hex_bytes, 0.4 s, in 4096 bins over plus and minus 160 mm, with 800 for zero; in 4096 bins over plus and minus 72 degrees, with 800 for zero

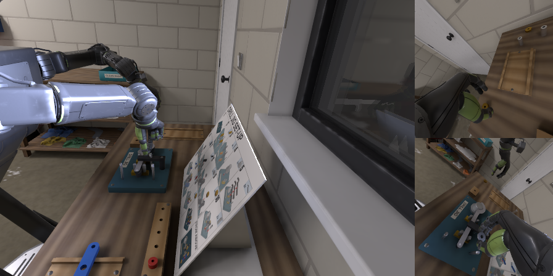R -178 358 647, 0 100 0, -6 0 100, 17, tips 15 32 124, 24 63 125, 7 64 125, -10 42 57, -22 41 52. L -252 354 1047, 0 100 0, -67 0 -74, 40, tips 15 -19 124, 23 -75 125, 6 -75 125, -10 -41 65, -22 -39 60. Base. Camera 478, 2 43 90, 100 -6 0

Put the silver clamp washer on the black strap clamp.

7D09D68C2800800800FA88008008008008008008008008008008008008008008007FC7FC802800800800932800800800800800800800800800800800800800800800800800800
